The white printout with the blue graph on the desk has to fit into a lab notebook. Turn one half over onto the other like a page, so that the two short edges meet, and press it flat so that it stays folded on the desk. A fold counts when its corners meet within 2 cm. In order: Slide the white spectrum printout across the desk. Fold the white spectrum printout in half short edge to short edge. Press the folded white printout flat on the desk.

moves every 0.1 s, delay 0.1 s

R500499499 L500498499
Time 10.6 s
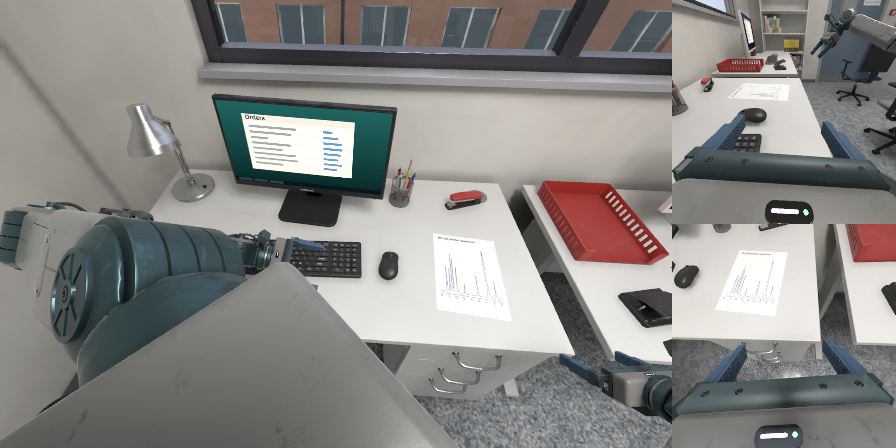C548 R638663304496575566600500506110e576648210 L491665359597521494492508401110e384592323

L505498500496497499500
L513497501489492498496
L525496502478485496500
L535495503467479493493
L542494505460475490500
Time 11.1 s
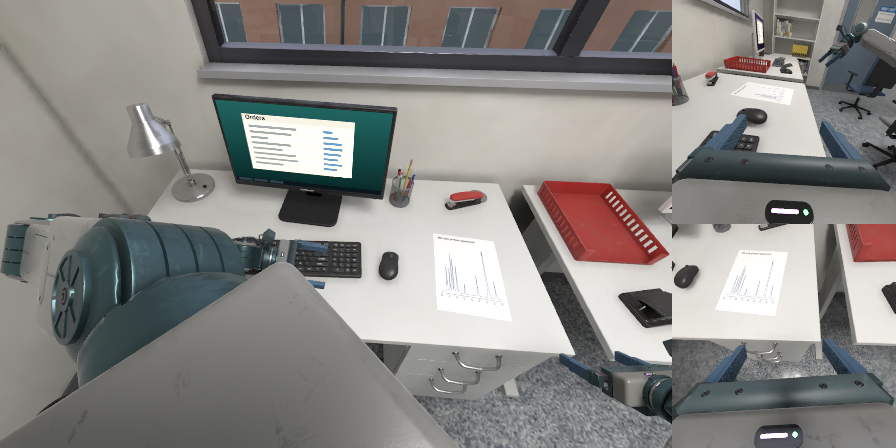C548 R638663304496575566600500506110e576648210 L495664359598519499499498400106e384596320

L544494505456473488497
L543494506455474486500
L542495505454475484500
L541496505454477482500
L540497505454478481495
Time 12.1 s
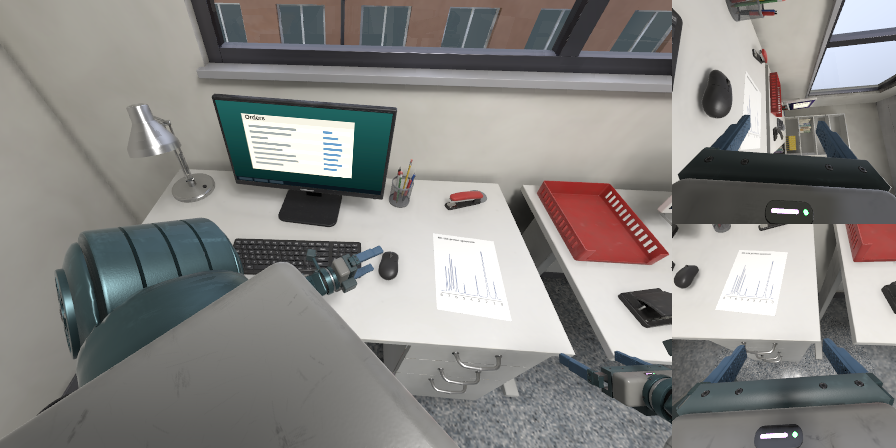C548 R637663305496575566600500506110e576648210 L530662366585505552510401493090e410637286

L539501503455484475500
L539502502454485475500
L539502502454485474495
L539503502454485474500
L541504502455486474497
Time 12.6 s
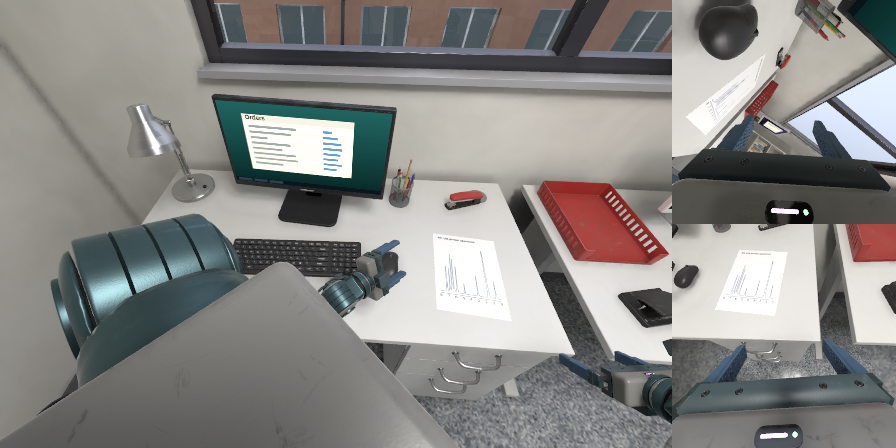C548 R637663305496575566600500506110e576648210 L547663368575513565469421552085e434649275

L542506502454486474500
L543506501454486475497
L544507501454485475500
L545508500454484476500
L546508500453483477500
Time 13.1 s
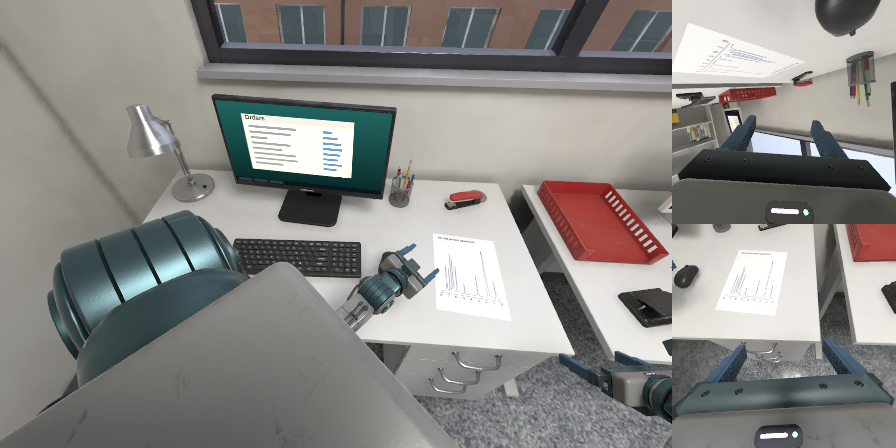C548 R637663305496575566600500506110e575648210 L564667369569529567435484574079e457653272

L547509499453483479494
L548510499453481481500
L549511499453480483497
L550512499452478485500
L550512498452477487497
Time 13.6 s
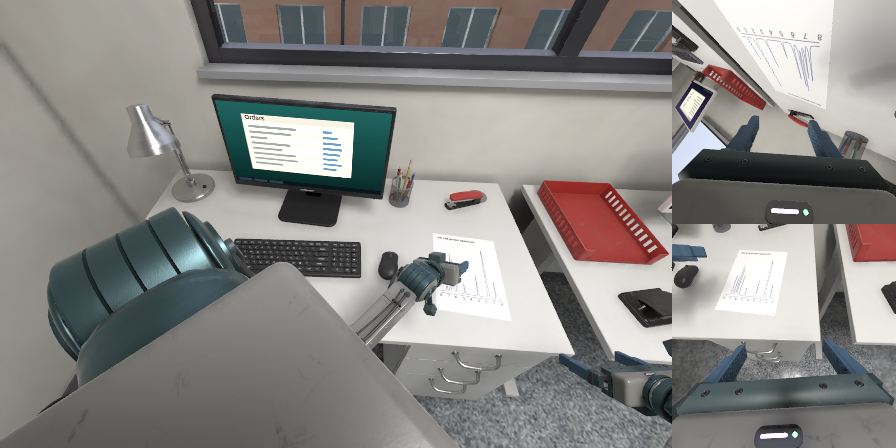C548 R637663304496575566600500506110e575648210 L585671369564551558423548543070e481653276

L550512498453475491500
L550513498454473494500
L545513497458474498500
L537515497465477501500
L525517498476484502500
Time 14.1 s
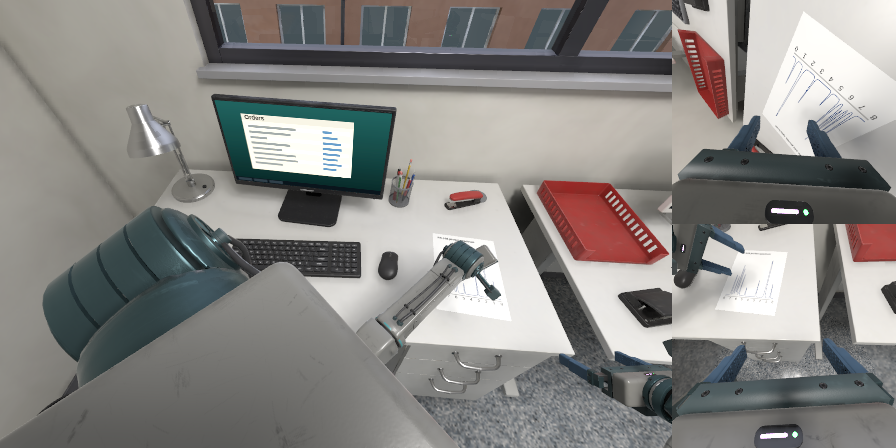C548 R637663304496575566600500506110e575648210 L604677369555573540426565482067e504647289

L513520498486491501497
L504517499494496500497
L500510499498499500497
L499503500500500500497
hold
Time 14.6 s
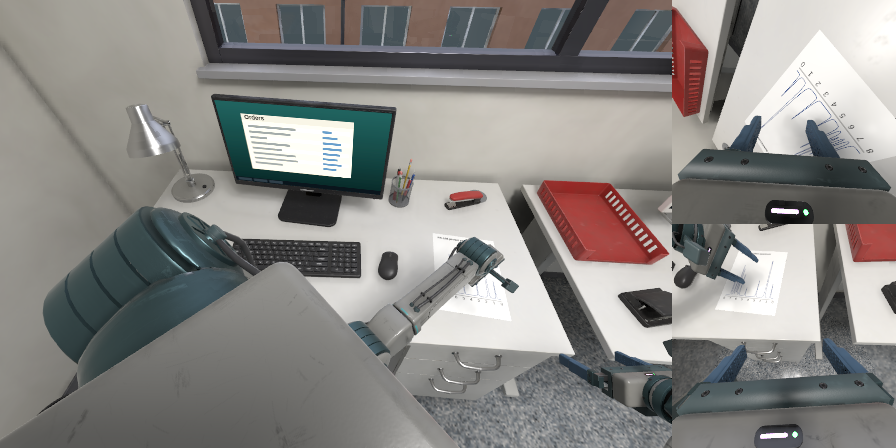C548 R637663304496575566600500506110e575649210 L610684369549582530430557457064e512642296

hold
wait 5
L499498499
L498497499
hold
hold
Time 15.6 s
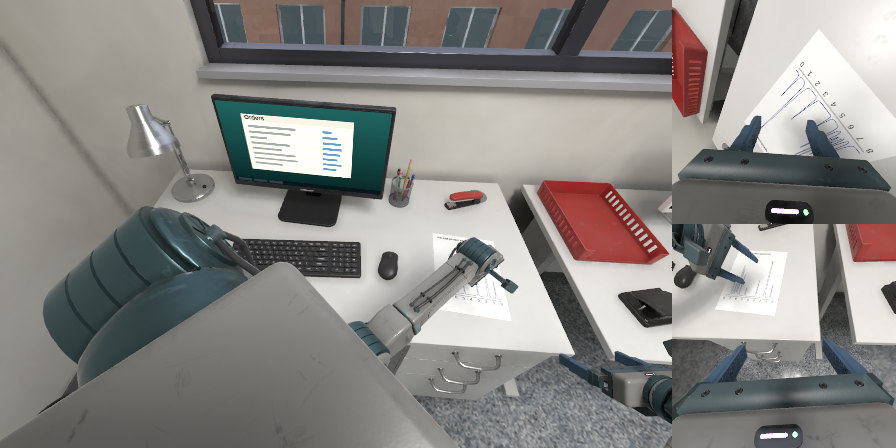C548 R637663304496575566600500506110e575648210 L610684369549582530430557457064e512642296

hold
L500500500
L502508500
L504518500
L506526499
L506528499
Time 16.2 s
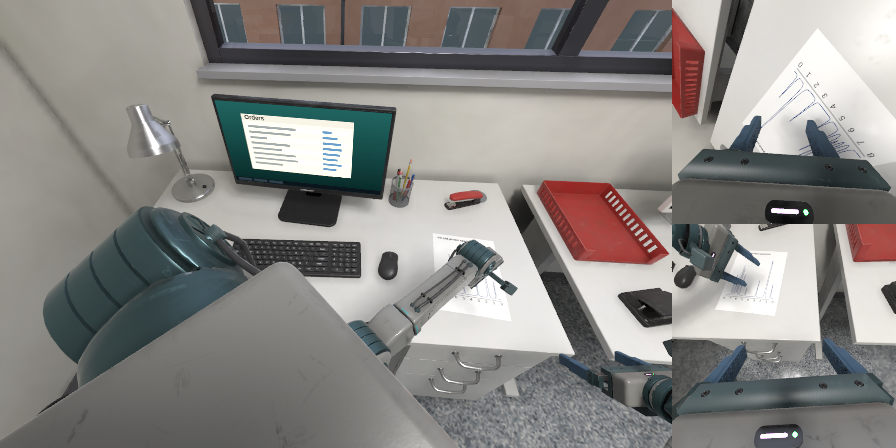C548 R637663304496575566600500506110e575648210 L611688369549582530430557457064e512642296

L504523499
L501516499
L500508500
L499505500
hold
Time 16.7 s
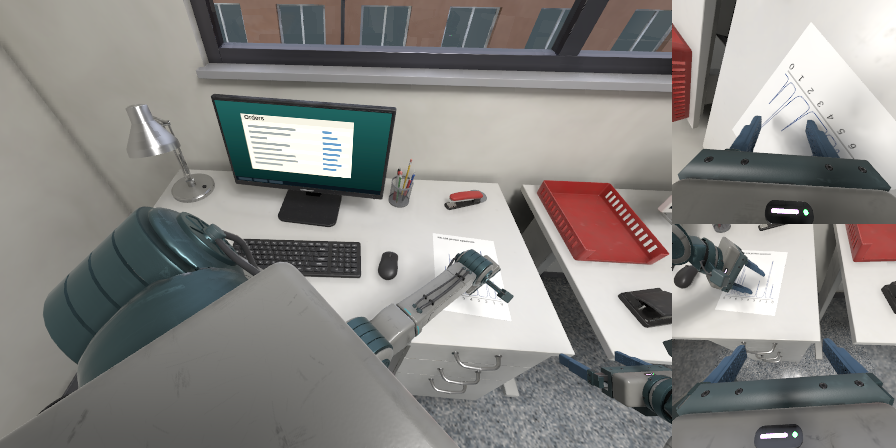C548 R637663304496575566600500506110e575649210 L613696369549582530430557457064e513641298

hold
hold
L498502499500501500500
L494502494500502500500
L488501488500504500500
L478501480500507500503
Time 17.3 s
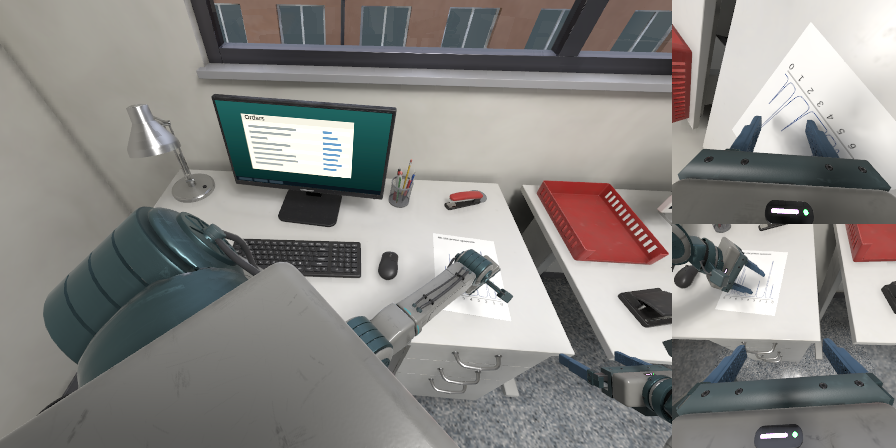C548 R637663305496575566600500506110e575649210 L613696369549582530430557458063e513641298

L471501473499509500503
L467501469499510500503
L465501467500510500500
L465501467500511500500
L465502467500511500500
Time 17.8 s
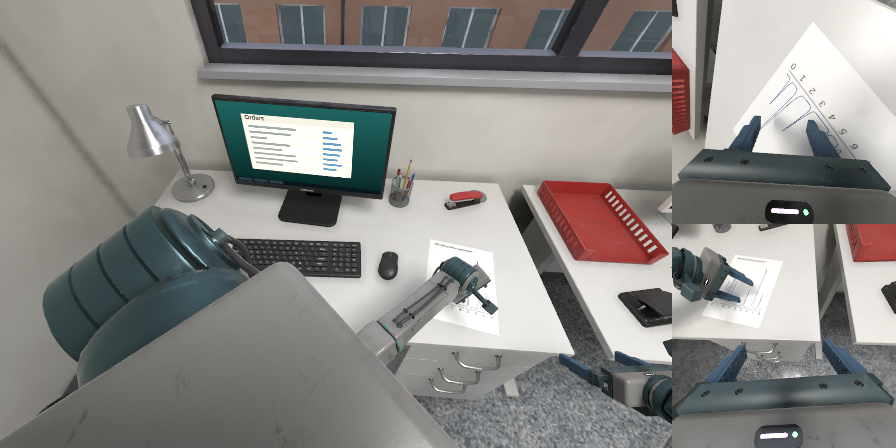C548 R637663304496575566600500506110e575648210 L604696360552582524426557465065e503647289

L465502467499511500500
L465502467500510500500
L465501467500510500500
L465501467500510500500
L465502467499511500500
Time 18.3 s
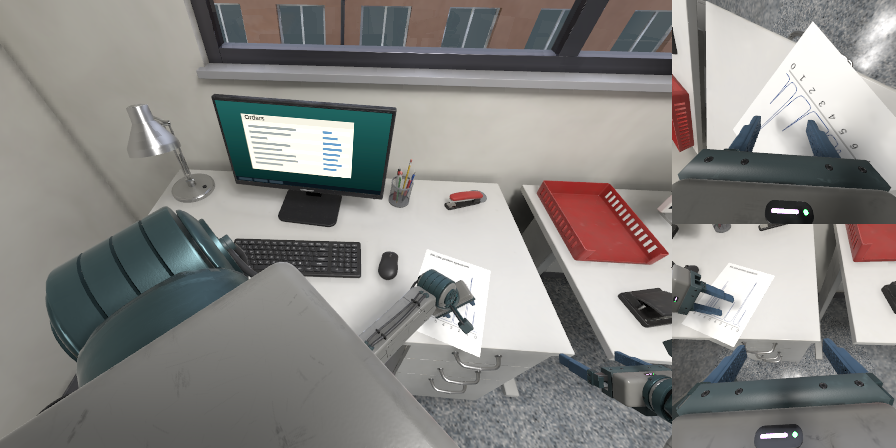C548 R637663305496575566600500506110e575648210 L589696345556582516422558478065e490652277

L466501468499510500500
L470501472499509501500
L476501478500507501500
L485501486
L492501492
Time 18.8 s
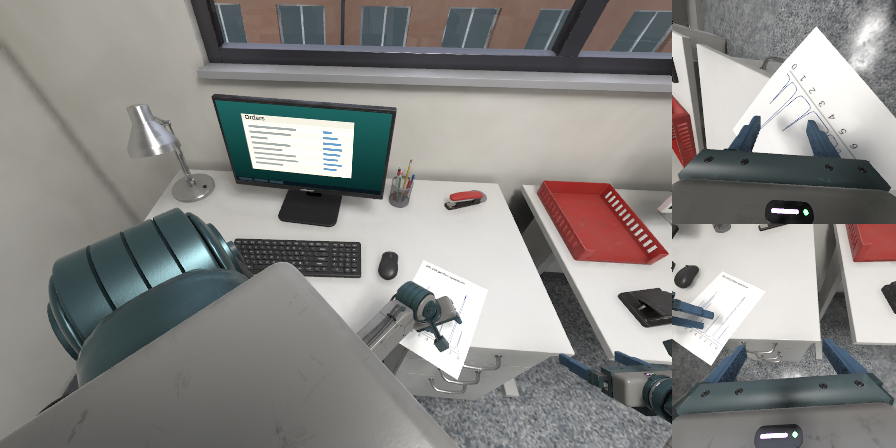C548 R637663305496575566600500506110e575648210 L578696334557582509419557487066e479653267

hold
hold
hold
L497494497
L494489493498499499500
L486487485493494494500
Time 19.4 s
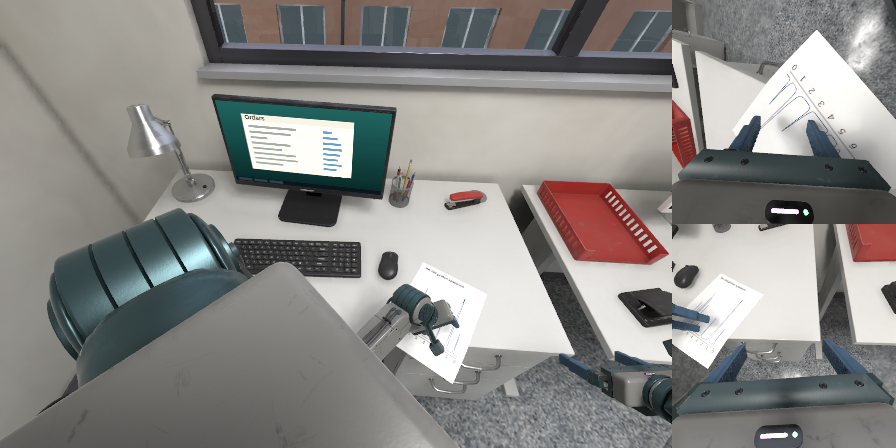C548 R637663305496575566600500506110e575648210 L575696331557582508419557489066e477653265

L479490478487487489500
L472495472482481485500
L470496471480478483500
L469498471479477482500
L470500472479478482500
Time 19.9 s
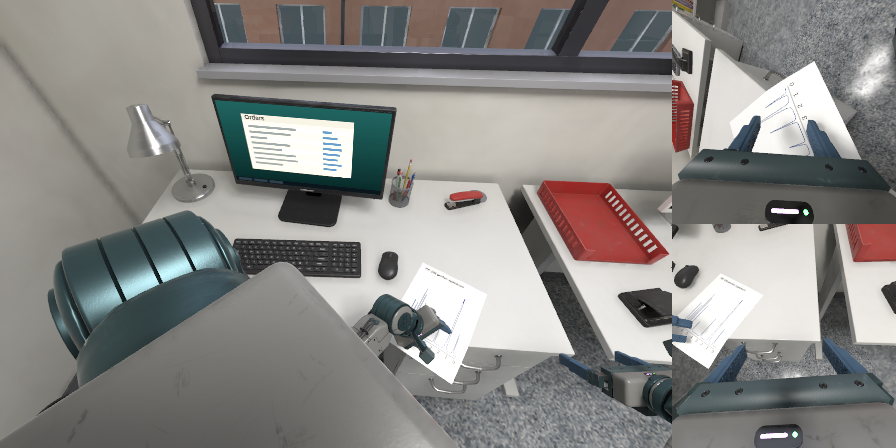C548 R637663305496575566600500506110e575648210 L567693323567574505432564465066e465652257

L476508479484482484500
L484516488490486487500
L497524503495492492500
L507527514498496496500
L512524520500499498500
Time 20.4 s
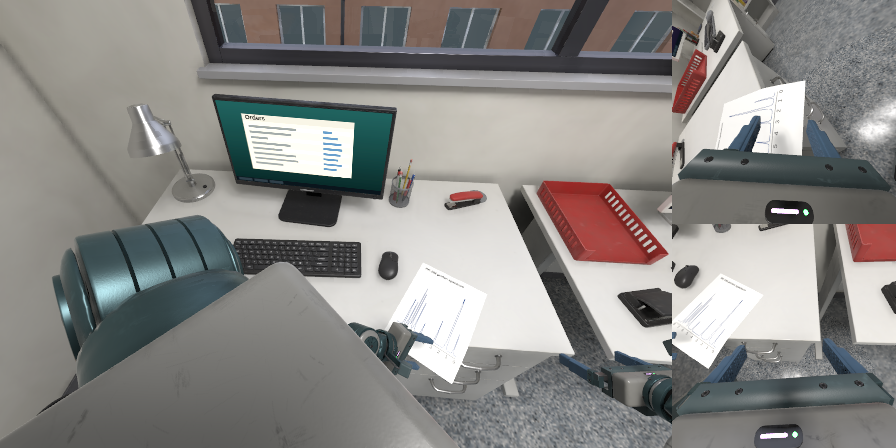C548 R637663305496575566600500506110e576648210 L559697315580560510458566438066e450648249

L511519518
L507511511
hold
hold
hold
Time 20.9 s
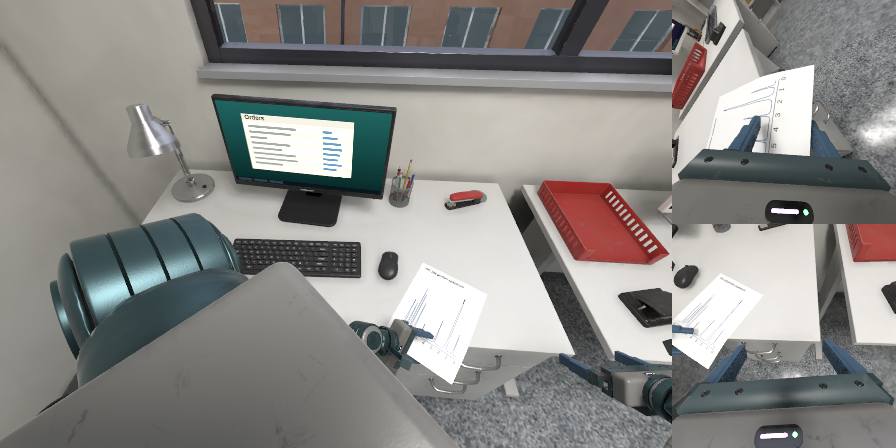C548 R637663304496575566600500506110e575648210 L563704321581558510460567437066e453651256

hold
hold
hold
L500495499500500500464
L500490499501500500460
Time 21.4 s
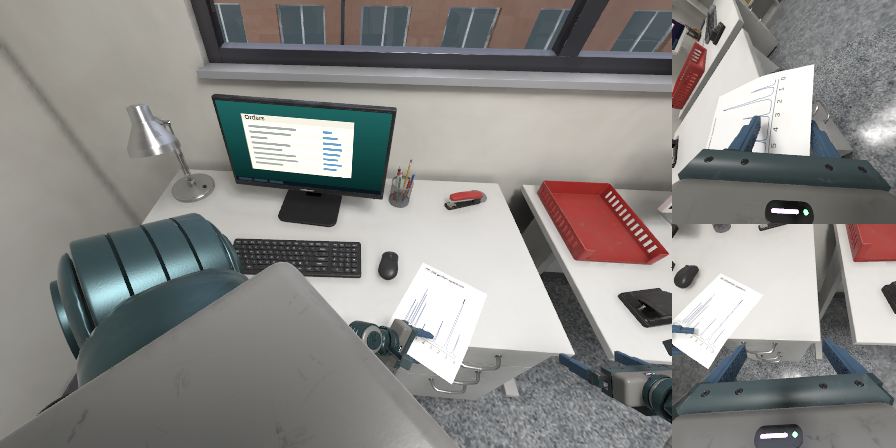C548 R637663305496575566600500506110e575648210 L563704321580558510460567437066e453651256

L500485499501500500460
L500481500501500500460
L500478500500500500460
L500476500500500500460
L499475499
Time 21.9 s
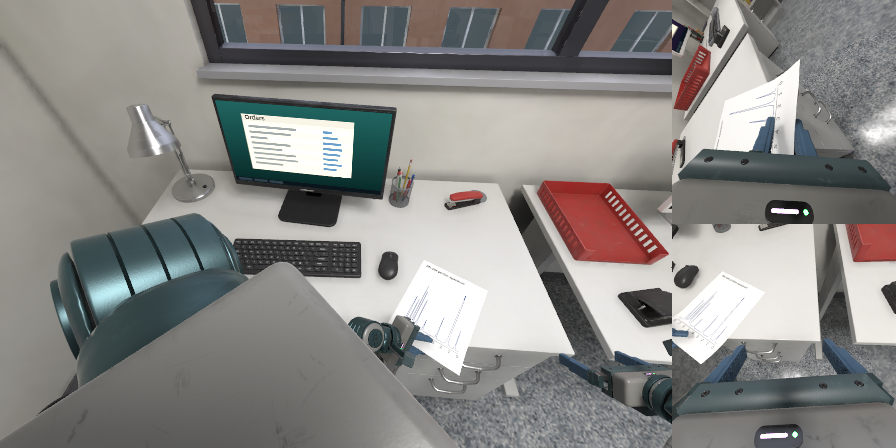C548 R637663305496575566600500506110e576648210 L563699321580558511460567438026e453650255

L499476499
L499482499
hold
hold
hold
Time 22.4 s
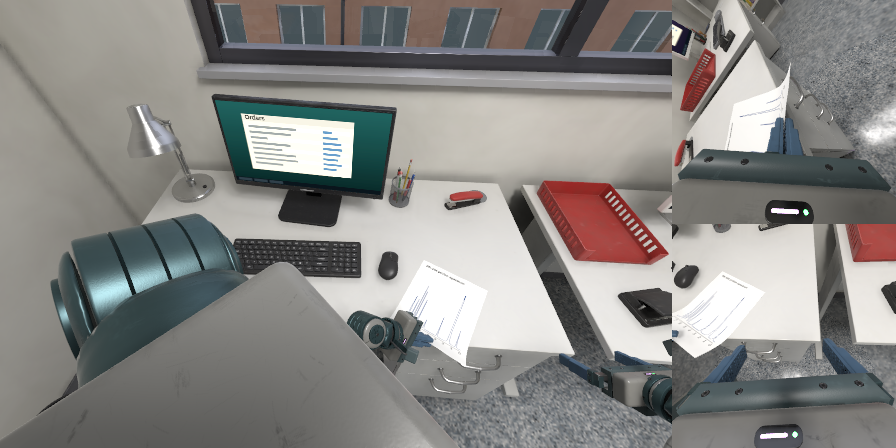C548 R637663305496575566600500506110e576648210 L563691321580559511459567438002e453650253

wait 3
L504495503495498503500
L509491506490495506500
L516486511482493511500
L521484514476490514500
L525482518473488515500
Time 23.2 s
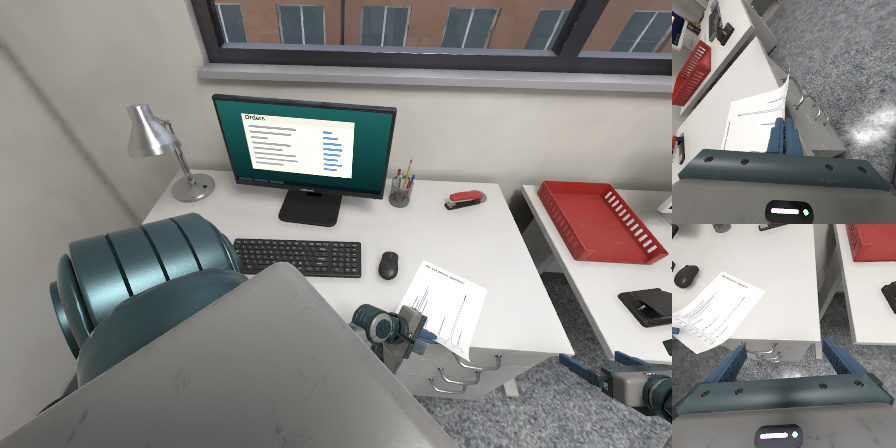C548 R637663305496575566600500506110e576648210 L565689323577564508459559430002e458651256

L528482520471486515500
L531484523472483513500
L534486526473480511500
L537489528474477508500
L538490529475476506500
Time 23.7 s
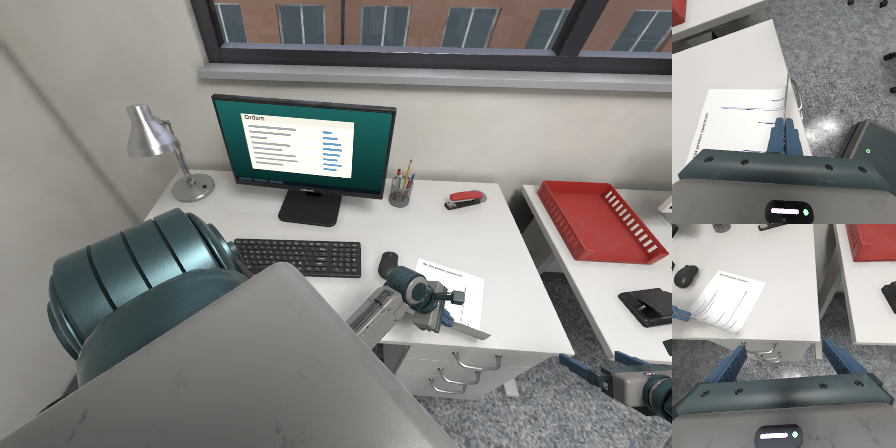C548 R637663305496575566600500506110e575648210 L577683332563577494469518407002e477654274

L532492528474479505500
L523493525472485504500
L512494522468491504500
L504494519466496503500
L500495517465499502500
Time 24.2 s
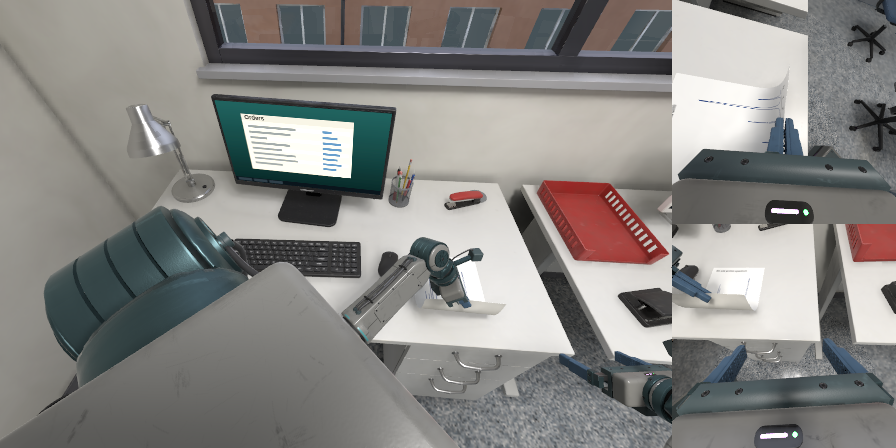C548 R637663304496575566600500506110e575648210 L589680342561578483494483402002e489651294

L499497516464500502500
L500498515464500502500
L500499516464500502500
L501500518465500502500
L501502521466500502500
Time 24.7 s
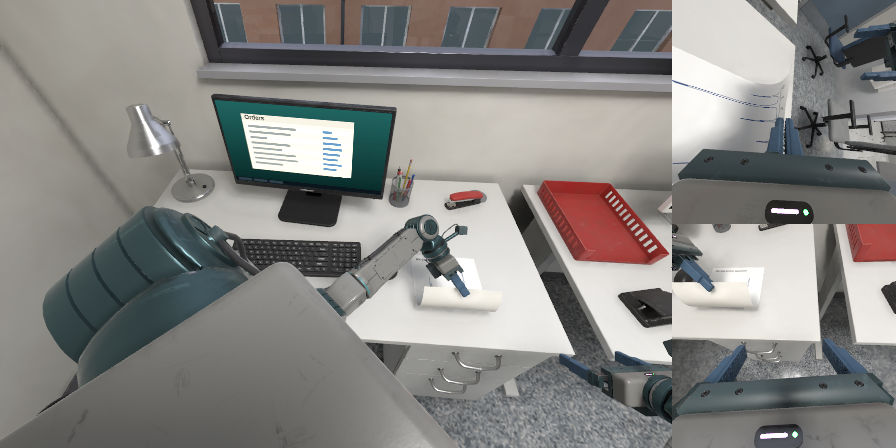C548 R637663304496575566600500506110e575648210 L590679349559558444497433426002e492644316

L501502525473499502500
L501503527480499501500
L501504530487499501500
L501504532501500500500
L501505534516500500500
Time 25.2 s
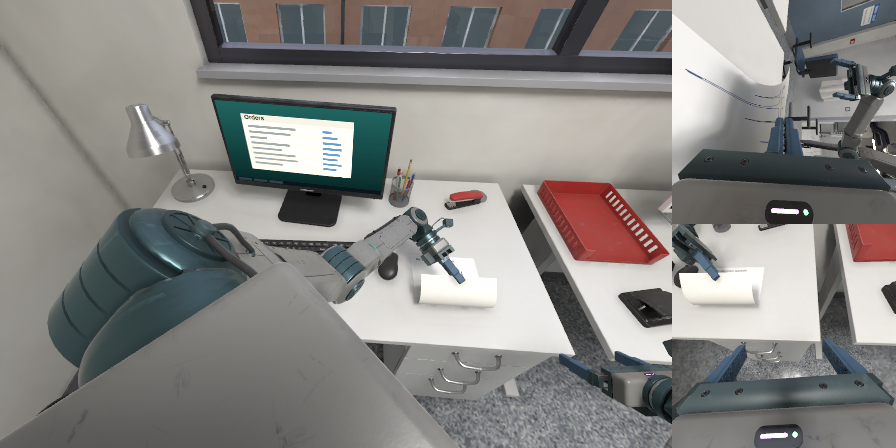C548 R637663304496575566600500506110e575648209 L590681360559534427498410457002e504630335

L500506533529500499500
L500505531534500498500
L500506526536500498500
L501506523536500498500
L501508521536500498500
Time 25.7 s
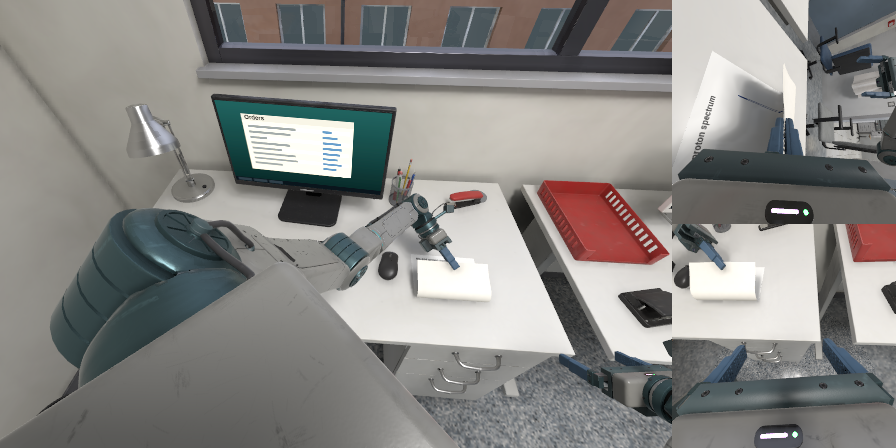C548 R637663304496575566600500506110e575648209 L590684372559553439497426433002e503628337

L501509520535500497500
L501510518532500497500
L500510515528500498500
L500509511523499499500
L500507507517499499500
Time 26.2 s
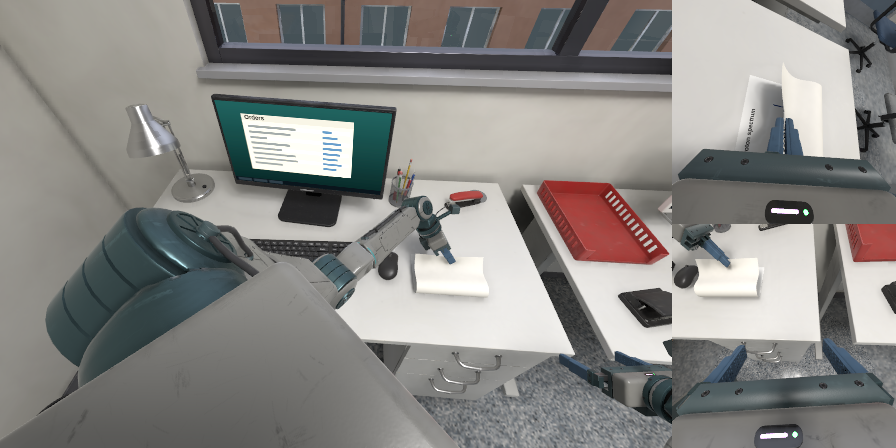C548 R637663304496575566600500506110e575648210 L591688382560575474496471405002e497636329

L500504504511500499500
hold
hold
hold
hold
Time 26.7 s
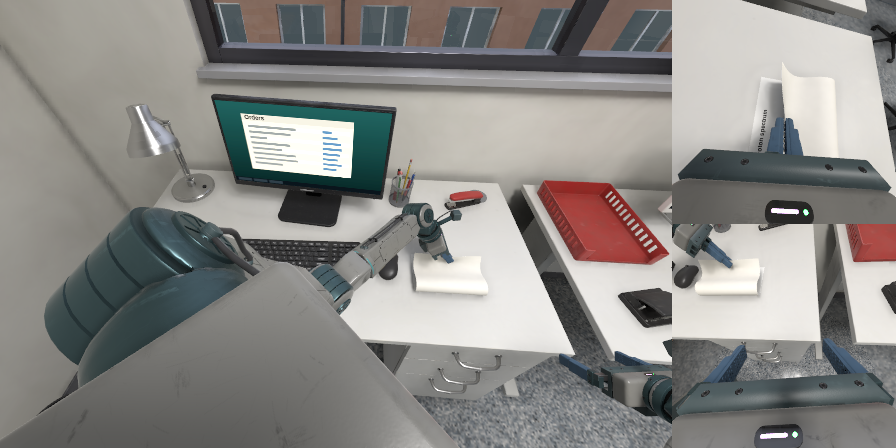C548 R637663304496575566600500506110e575648210 L591691384561578487496486401002e495639326

hold
hold
L500499498
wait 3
L500501505504500500500
L501504511508501499500
L501506515512502499500
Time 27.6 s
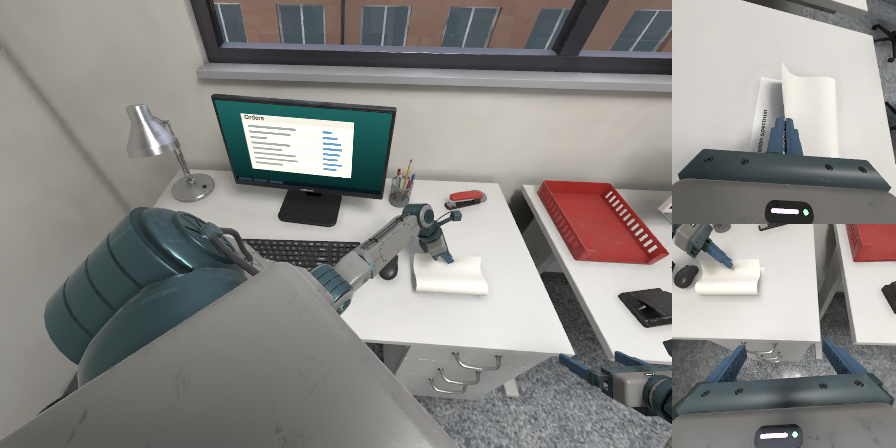C548 R637663304496575566600500506110e575648210 L591691385561578488496488401002e496639326

L501507516513502499500
L501506514512502499500
L501504511509501499518
L500502506506501499500
hold
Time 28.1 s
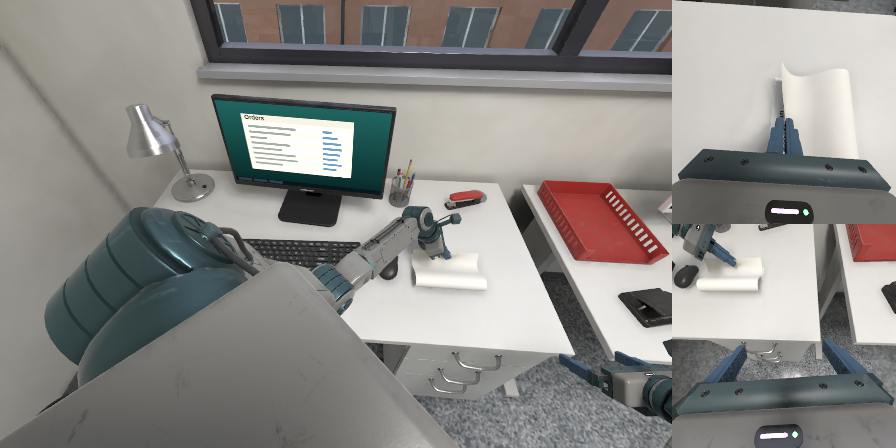C548 R637663304496575566600500506110e575648210 L592694391562579498493503400002e496638326

hold
hold
hold
hold
L500503499503500500500
